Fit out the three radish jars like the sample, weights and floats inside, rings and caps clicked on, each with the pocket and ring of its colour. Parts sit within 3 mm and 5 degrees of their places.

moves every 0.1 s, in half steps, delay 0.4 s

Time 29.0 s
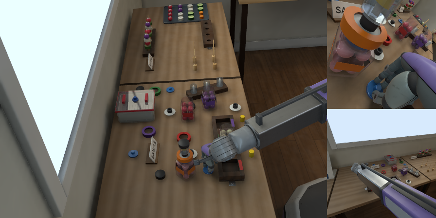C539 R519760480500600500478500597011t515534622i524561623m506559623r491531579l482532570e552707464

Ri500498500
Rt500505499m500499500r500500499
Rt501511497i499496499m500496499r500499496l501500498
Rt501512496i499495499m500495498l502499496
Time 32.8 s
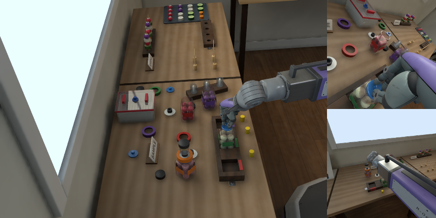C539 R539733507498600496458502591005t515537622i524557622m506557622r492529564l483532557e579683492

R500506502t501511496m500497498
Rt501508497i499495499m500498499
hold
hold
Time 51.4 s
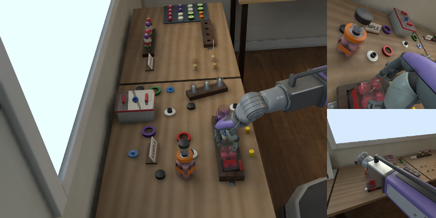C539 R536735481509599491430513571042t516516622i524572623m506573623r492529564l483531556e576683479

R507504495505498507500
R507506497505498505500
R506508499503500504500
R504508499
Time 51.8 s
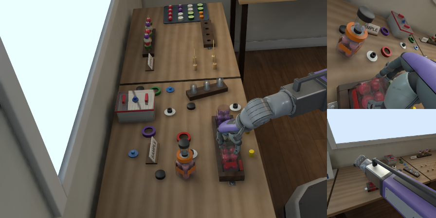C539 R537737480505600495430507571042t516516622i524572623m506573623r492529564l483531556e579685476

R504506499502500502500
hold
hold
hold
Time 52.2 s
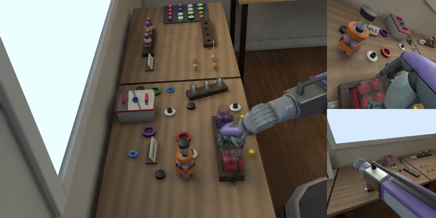C539 R538739479501600499430502571042t516516622i524572623m506573623r492529564l483531556e582688474

R500500500t501519496i498490498m500491497r500500499
R500498500t500503500i500498500m500498500r500500499
Rt500499500i500501500m500501500r499500500l500500499
Rr499500500l500500499
R500498502t501500500i500501500m500501500r500500499l500500501
Rt501499500m500501500r501500500l500500501
R500496502t501496500i500504500m500504500
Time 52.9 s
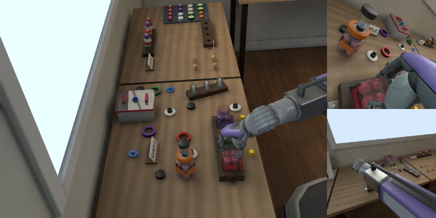C539 R538739479501600500429501571044t515514622i524573623m506574623r492529564l483531556e583689473

R500494502t500494499i500509499m500508499r500500504l500500506
R502492502t500496499r499499506l500499507
R502486502t499501500i499505500m500504500r499502509l500500507
R500474502r499502506l500500506
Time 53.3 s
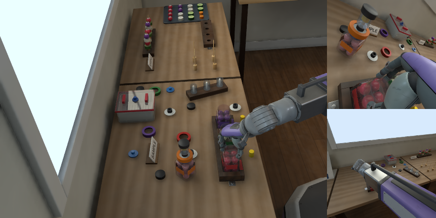C539 R538739479501600500429501571047t515513622i524575623m506576623r492529565l483531556e583689473

R500460502t500503500r500501503l499502508
R500446502r500501503
R500436502r500501503
R500444502
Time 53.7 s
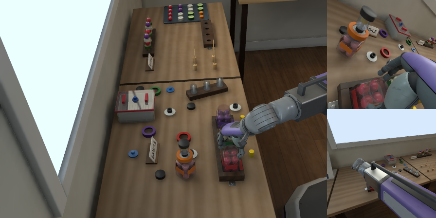C539 R538737479501600500429501571059t515509622i524584623m506583623r492529572l483530563e583688473

R502462502l501501502
R502482502
hold
hold
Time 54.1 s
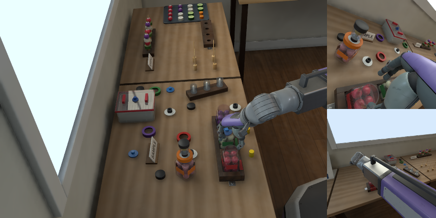C539 R538726479501600499429501571057t515512622i523584623m506583623r492531577l482532569e583680473

hold
hold
R500500502
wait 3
B503497500
B510490500
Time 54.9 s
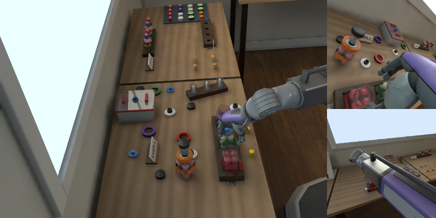C539 R538723479501600500429501571057t515512622i523584623m506583623r491531578l482532570e583676473

B520479500
R495502505 B530469500
B538462500
B542459500
B541459500
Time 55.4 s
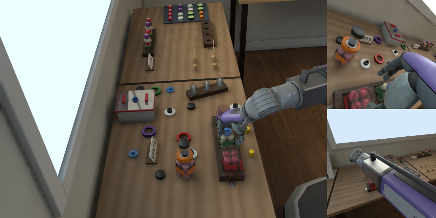C539 R537723479501600500429501571057t515512622i523584623m506583623r491531578l482532570e580676474

B538461500
B531468500
B523477500
B513487500
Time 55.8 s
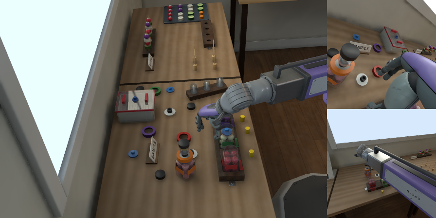C539 R517723489501600499429501571057t515512622i523584623m506583623r491531578l482532570e561676483

hold
hold
hold
hold
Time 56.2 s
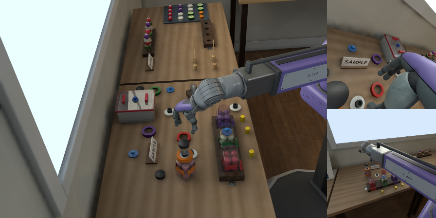C539 R499723497501600499429501571057t515512622i523584623m506583623r491531578l482532570e544676491

hold
hold
hold
R493494503500502500500
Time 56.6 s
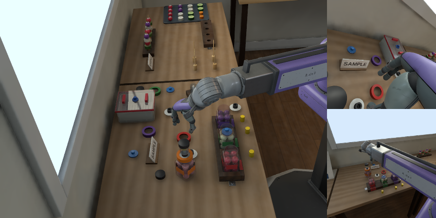C539 R498723497501600500429501571057t515512622i523584623m506583623r491531578l482532570e543676491

R483492505500504500500
R459500510500508500500
R439512513500512500500
R417526516500516500500
R408534517500518502500
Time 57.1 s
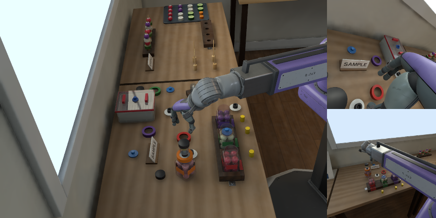C539 R498723497501600500430501571057t515512622i523584623m506583623r491531578l482532570e542676491

R402542520500520502500
R404546520500520502500
R406550518500518502500
R408554517500518502500
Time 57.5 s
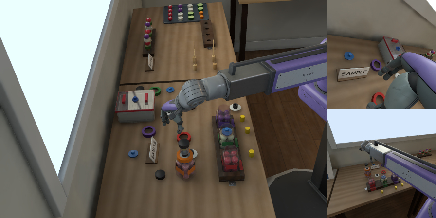C539 R486725499501600500436501577057t515512622i523584623m506583623r491531578l482532570e529677491

R414560516500518502500
R422562517500516502500
R437562514500512502500
R457558510500508502500
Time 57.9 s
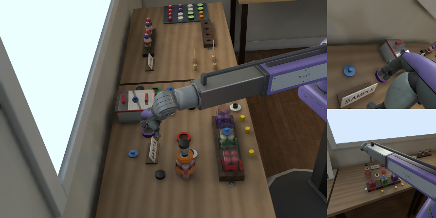C539 R466735503501600500447501585057t515512622i523584623m506583623r491531578l482532570e507685490

R479546506
R493530503
R502514502
R502504502
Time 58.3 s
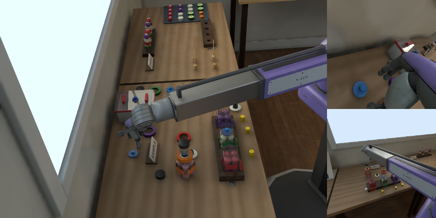C539 R450748506501600500457500590057t515512622i523584623m506583623r491531578l482532570e489697490

hold
hold
hold
hold
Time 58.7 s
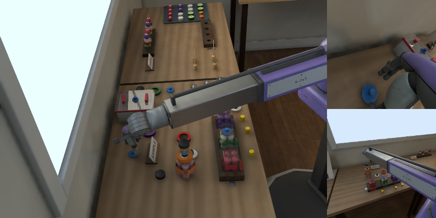C539 R447756507500600500458500591057t515512622i523584623m506583623r491531578l482532570e486703491

R502496502
hold
R502496502
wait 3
R501506496500502500500t500503500i500498500m500496500
R503516493t500504500i500497500m500495500
R501520496500502500500m500495500
R502518500t500503500i500497500m500494500
R502512502i500497500m500494500
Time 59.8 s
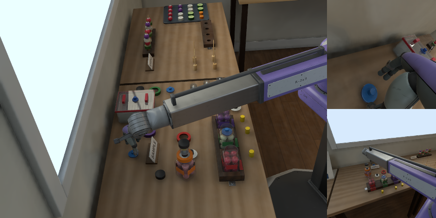C539 R447755507500600500458500591057t515512622i523584623m506583623r491531578l482532570e486703491

R502508502t500502500i500497500m500494500
Rt500502500i500497500m500494500
Rt500502500i500496500m500494500
Rt500503500i500495500m500494500
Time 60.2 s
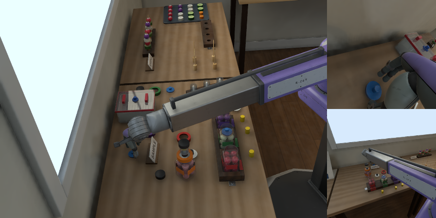C539 R447759506500600500459500591048t515515622i523581623m506577623r491531578l482532570e485706489

Rt500503500i500494500m500494500
Rt499504500i500494500m500494500
Rt499504500i500493500m500494500
Rt500505500i500493500m500494500
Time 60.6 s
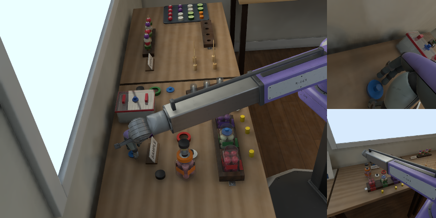C539 R447760506500600500459500591040t515518622i523577623m506569623r491531578l482532570e485708489

Rt500505500i500493500m500494500
Rt500505500i500493499
Rt500505500i500494499
Rt500505500i500495499
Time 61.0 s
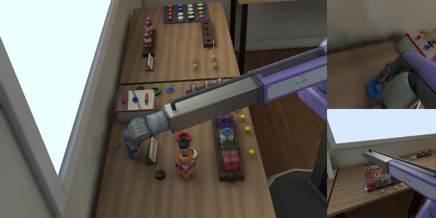C539 R447760506500600500459500591029t515522622i523569623m506562623r491531578l482532570e485707489

Rt500505500
Rt500505500i500497500
Rt500506500
Rt500506500
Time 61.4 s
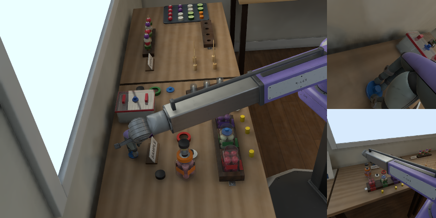C539 R447760506500600500459500591016t515527622i523560622m506556623r491531578l482532570e485707489

Rt500504499m500497499
Rt501509496i499495499m500494497r500499496l501499498
Rt502514494i499492498m499491496l501499496
Rt501512495i499493498m499493497r500499496l502499496
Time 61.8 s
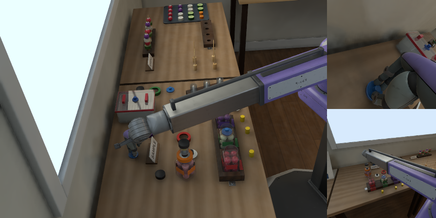C539 R447760506500600500459500591009t515533622i524557622m506556623r491531578l482532570e485707489

R502492502t501509497i499496499m500496498r500499496l502499496
R502480502t501509497r500499496l502500496
R509460502m500498499r500499496l501499496
R519438503i499495499r500499496l501499496
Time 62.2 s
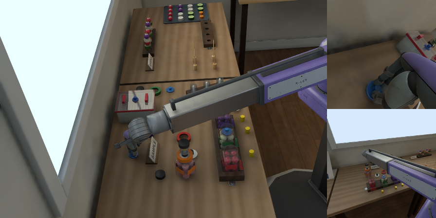C539 R447760506500600500459500591006t515534622i524556622m506554623r492531576l482531568e485707489

R541420502r500499496l500500496
R566418504r500499496
R586422504r500499496
R598434502t501511496i499494498m500497498r500500496l500501498
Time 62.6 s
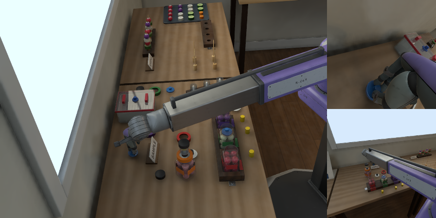C539 R447757506500600500459500591005t515534622i524556622m506554622r492530572l484531563e486704490

R605444496t501513495m500496498
R608454492t502514495i498492498m500495498r500500497
R612460487r500500497
R612464481i498491497m500494498
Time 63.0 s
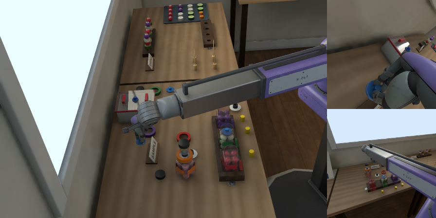C539 R459741506500600500459500591005t515535622i524556622m506554622r492528568l483530559e498691490

R612468477i498491497
R613474471
R611478465
R608482459
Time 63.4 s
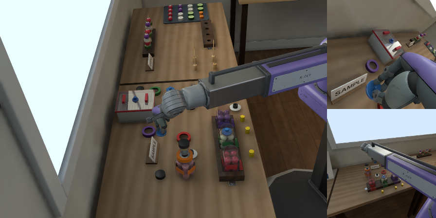C539 R481731504499600500459500591005t515535621i524557622m506554622r492528565l483531557e519683490

R607486451
R604492448
R601496442
R598502439
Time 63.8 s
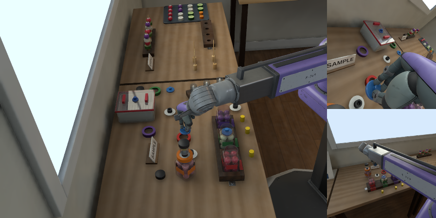C539 R503726498499600500459499591004t515535622i524556622m506553623r492528564l483531557e540678486

R585510441
R568518453
R545524467
R521526484
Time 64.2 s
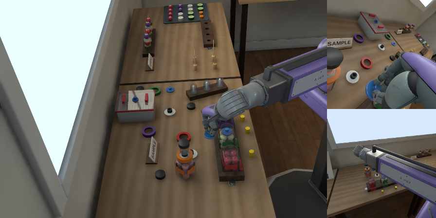C539 R524724488499600500459499591004t516535622i524556622m506553623r492528564l483531557e560677478

R505520495t501512495m500496498
R500510502t501510497i498493498m500497499
hold
hold
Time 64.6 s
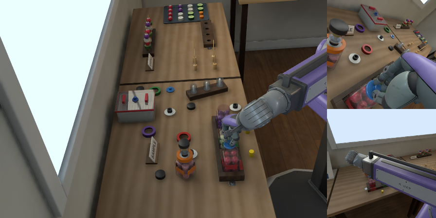C539 R538727478499600501459499591004t516535622i524556622m506553623r492528564l483531557e572680471

hold
hold
hold
R498500502t501510497i499494498m500498499
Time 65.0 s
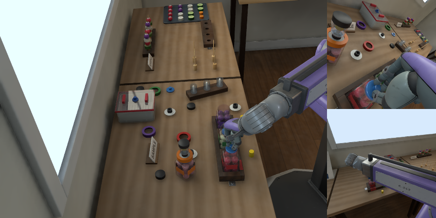C539 R539730477500600500459500591005t515535622i524556622m506553623r492528564l483531557e572682470

hold
Rt501509497
Ri498495498m500498499
Rt501508497i499496499m500499499l501500501
Ri499495498r499501500l501500502
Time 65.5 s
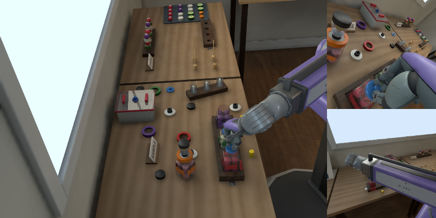C539 R539730477500600500459500591005t515534622i524556622m507553623r492528564l483531557e572682470

R501498506t501510497i498493498m499497499
R502500510498500498500i498492498r500501499l501500501
R501502514495500497500m500496499r500500498
R501502514t501510496
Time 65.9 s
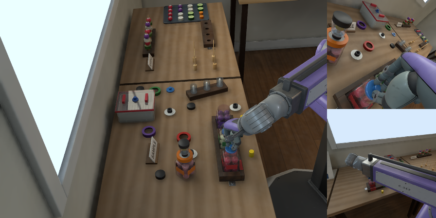C539 R539730477500600500459500591006t515535622i524557622m507554623r492528564l483531557e572682470

R500504510498498498500t501510496
R501506506t501509497i499495499m500498499
R501510504t501508497m500499499l500500501
R500510502
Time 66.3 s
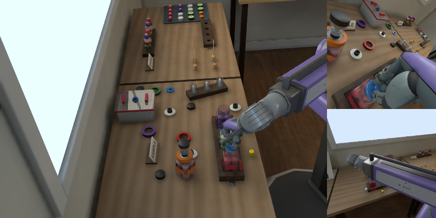C539 R539731478501600498459502591005t515535622i524556621m506553623r492529565l483531557e572682472

R500510502r499501499l500500502
R500510502r500501500l501500502
R500512502t501509497m499498499
R500512502t501510497i498494498r500500498l501500501
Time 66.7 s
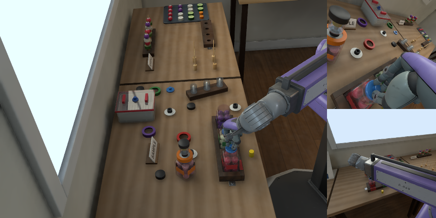C539 R539732479502600498458503591005t515534622i524556621m507554623r492529565l483531557e572683473

R500510502m500497499l501500500
Rt502511497
Ri498493498l501500499
Ri498492498
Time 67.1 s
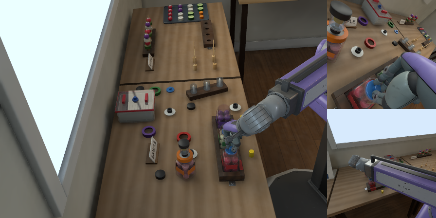C539 R539735479502600498458503591005t515534622i524556621m506554623r492530566l483531558e572685473

Rt501510496
hold
Rt501505498i499497499m500499499
Rt500501500i500501500m500501500r500500501l500500501
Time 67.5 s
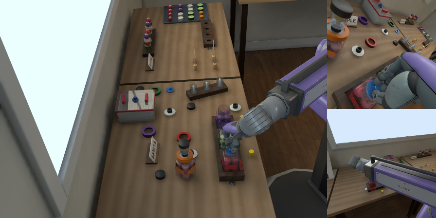C539 R539736479502600498458503591005t516535622i524557622m507554623r492529564l483531557e572686473

R500496502t501500500r500500501l500500501
Ri500501500m500501500r500501500l500500501
Rt500499500i500501500m500502500r500500499l501500500
Rt500499500i500502500l500500499
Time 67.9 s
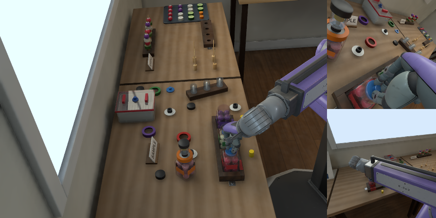C539 R539736479502600498458503591006t515534622i523557622m507554623r492529564l483531557e572686473

Rt500495500i500505501m500507500r500500501l500500501
Rt499493500i500508501m500512500r499499505l500499505
R500496502t499491500i500509501m500512500r499499507l500501509
R500492502t499490500i500509500m500513501r499501508l500500506
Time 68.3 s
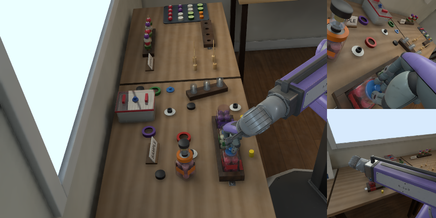C539 R539736479502600498458503591010t516533622i524559622m507556623r493529565l483531557e572686473

R499486506t499490500i501509500m500512501r500502506
R496480513t500490500i501509500m500511501r500502505l500500505
R489480529t500499500i500501500m500501500r500501504l500502506
R479484551t500504500m500497500
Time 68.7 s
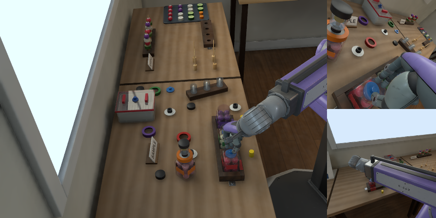C539 R539735479502600498458503591019t515529621i523564623m506563622r492529571l482531563e572685473

R467488573i500497500m500496500l500501502
R456494590l500500502
R447500599l500500501
R444504602
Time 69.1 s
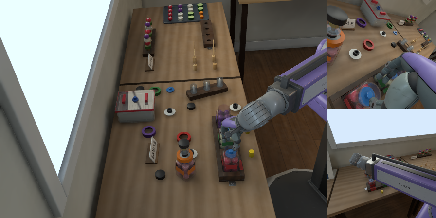C539 R538732482502600498458503591036t515521622i524572623m506573623r492531577l482532569e571683475

R446506602502500502500
R448508603
R454510604
R459512607
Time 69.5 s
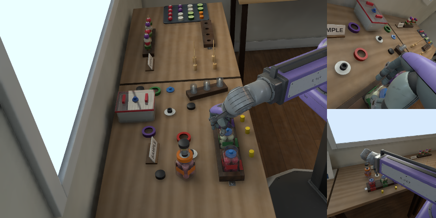C539 R529731500502600497458503591030t515525622i524570623m506570623r492531578l482532570e565682489

R464512611
R466514612
R468514612
R467516608503502504500
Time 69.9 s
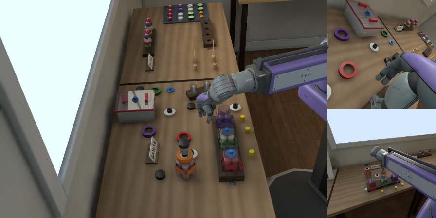C539 R519733521502600498458503591030t515525622i524570623m506570623r492531578l482532570e557683505

R463516607
R459518607502500502500
R457518606
R457520606
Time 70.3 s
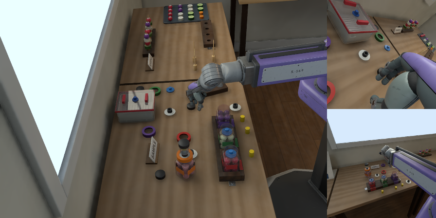C539 R512736543502600498458503591030t515525622i524569623m506570623r492531578l482532570e551686523

R457520606
R456522604502500502500
R456524602
R458524602
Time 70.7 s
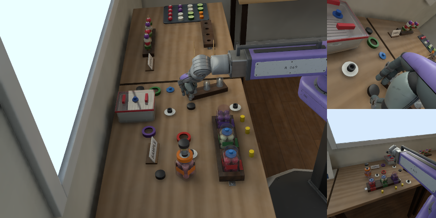C539 R504740565502600498458502591030t515525622i524569623m506570623r492531578l482532570e544689540

R458526603
R460530599502500502500
R463532584
R472532566
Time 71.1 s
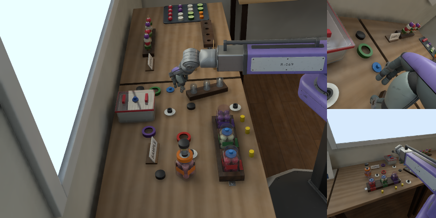C539 R495744586502600499458502591030t515525622i524569623m506570623r492531578l482532570e535692557

R482532544
R492530520
R499520504
hold
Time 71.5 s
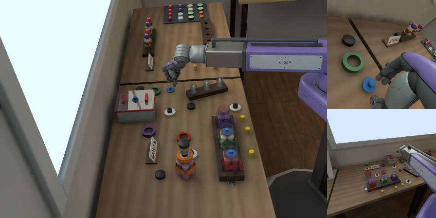C539 R487750605501600499458501591030t515525622i524569623m506570623r492531578l482532570e527697573

hold
hold
hold
hold
